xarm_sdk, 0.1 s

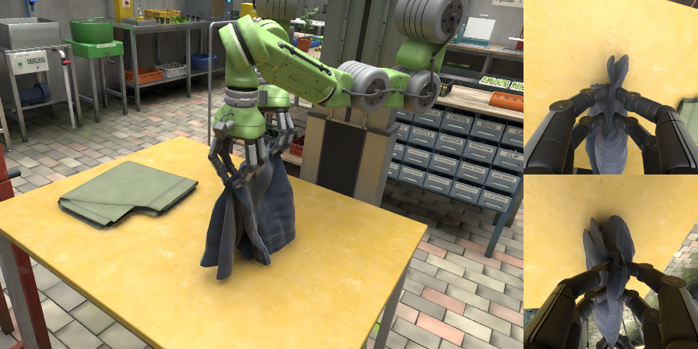R 327 -36 222, 25 26 -93, -24 95 20, 3, tips 19 1 145, 18 20 145, -18 9 148, -18 -8 147. L 513 4 234, 2 1 -100, 19 -98 0, 3, tips 18 11 145, 18 -8 146, -18 -11 144, -18 8 145. Base. Camera 1070 405 593, -76 -47 -45, -56 83 7
right.set_servo_cartesian([326.6, -36.1, 222.2, 168.2, 17.2, -169.1])
right.set_gripper_position(23)
right.move_thumb(19.1, 1.0, 145.2)
right.move_index(18.4, 20.4, 145.3)
right.move_middle(-18.4, 9.5, 147.7)
right.move_ring(-18.4, -7.7, 147.0)
left.set_servo_cartesian([513.4, 4.4, 233.6, -179.9, -1.4, 10.9])
left.set_gripper_position(21)
left.move_thumb(17.9, 10.6, 145.3)
left.move_index(18.4, -8.4, 146.5)
left.move_middle(-18.4, -11.5, 144.3)
left.move_ring(-18.4, 7.7, 145.2)
base.move(0.0, 0.0, 0.0)

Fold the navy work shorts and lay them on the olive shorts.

right.set_servo_cartesian([326.7, -36.1, 222.3, 168.2, 17.2, -169.1])
right.set_gripper_position(0)
right.move_thumb(18.5, 27.7, 125.6)
right.move_index(18.4, -20.2, 121.7)
right.move_middle(-18.4, -35.3, 114.0)
right.move_ring(-18.4, 34.7, 114.2)
left.set_servo_cartesian([513.6, 4.3, 233.8, -179.9, -1.4, 11.0])
left.set_gripper_position(0)
left.move_thumb(18.4, -16.6, 129.1)
left.move_index(18.4, 32.2, 116.0)
left.move_middle(-18.4, 24.8, 120.5)
left.move_ring(-18.4, -30.5, 117.5)
base.move(0.2, 0.2, 0.0)
